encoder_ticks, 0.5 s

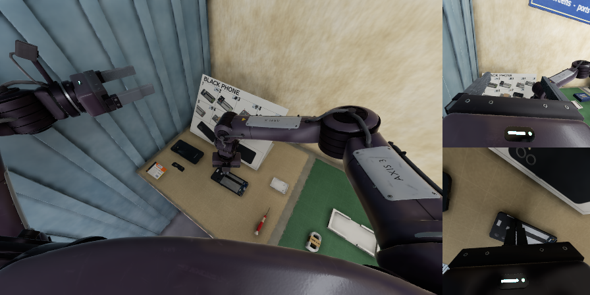R joints 82 5 -109 77 -69 -4 -22, 459 17 873, 0 0 -100, 7 -100 0, 2. L joints 0 41 42 133 -67 13 -101, 460 237 1303, 69 -72 -7, -71 -70 7, 110. Torso joints 812. Base. Head 5 54. Camera 128 9 1513, 58 5 -81, 9 -100 0
2979,2110,805,2923,1266,2008,1798,2,2049,2519,2526,3566,1284,2193,894,110,812,0,0,2048,2106,2662

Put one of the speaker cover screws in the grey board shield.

2977,2110,802,2925,1270,2001,1799,17,2049,2519,2526,3566,1284,2193,894,110,812,0,0,2048,2107,2662
